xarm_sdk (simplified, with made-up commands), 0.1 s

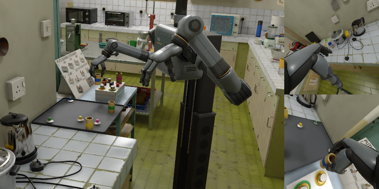R 334 -523 186, 0 1 -100, 100 7 1, 32, tips 17 21 123, 26 69 125, 6 71 124, -14 42 57. L 381 471 457, 0 0 -100, -100 0 0, 96, tips 17 13 122, 29 -106 123, 6 -107 125, -18 -107 121. Base. Camera 879 1476 791, -38 -87 -33, -92 38 5
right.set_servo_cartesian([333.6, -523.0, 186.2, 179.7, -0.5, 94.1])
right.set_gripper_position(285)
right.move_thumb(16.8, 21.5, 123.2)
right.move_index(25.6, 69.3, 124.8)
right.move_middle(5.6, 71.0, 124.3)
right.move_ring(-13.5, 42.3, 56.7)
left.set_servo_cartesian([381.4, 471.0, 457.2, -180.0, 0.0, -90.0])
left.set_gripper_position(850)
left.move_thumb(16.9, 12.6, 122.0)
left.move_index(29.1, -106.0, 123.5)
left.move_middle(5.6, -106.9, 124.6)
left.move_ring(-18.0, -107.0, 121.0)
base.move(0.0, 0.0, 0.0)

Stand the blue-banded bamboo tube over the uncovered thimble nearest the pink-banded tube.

right.set_servo_cartesian([322.9, -560.5, 197.1, 179.7, 0.0, 85.1])
right.set_gripper_position(152)
right.move_thumb(18.0, 39.0, 119.6)
right.move_index(24.6, 59.8, 122.7)
right.move_middle(5.6, 61.4, 121.3)
right.move_ring(-13.3, 41.6, 57.2)
left.set_servo_cartesian([381.4, 471.0, 457.1, -180.0, 0.0, -90.0])
